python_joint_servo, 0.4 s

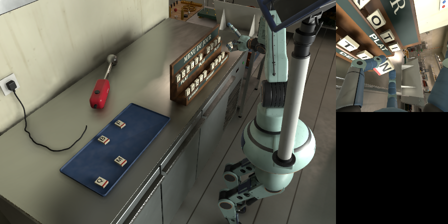R joints 81 31 120 -56 -60 82, 233 -556 156, 77 -55 -32, -31 -77 56, 92, tips 0 -24 146, 98 57 126, -22 13 146. Torso joints 268. Base. Camera 122 1044 971, 23 -71 -66, -95 -30 -1
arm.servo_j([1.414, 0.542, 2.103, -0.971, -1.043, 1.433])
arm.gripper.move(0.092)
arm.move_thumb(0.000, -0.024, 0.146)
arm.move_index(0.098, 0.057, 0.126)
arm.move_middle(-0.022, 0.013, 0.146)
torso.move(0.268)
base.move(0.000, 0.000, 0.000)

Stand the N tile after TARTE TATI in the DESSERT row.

arm.servo_j([1.482, 0.929, 1.748, -1.160, -1.506, 1.514])
arm.gripper.move(0.077)
arm.move_thumb(0.000, -0.017, 0.144)
arm.move_index(0.097, 0.056, 0.126)
arm.move_middle(-0.015, 0.005, 0.143)
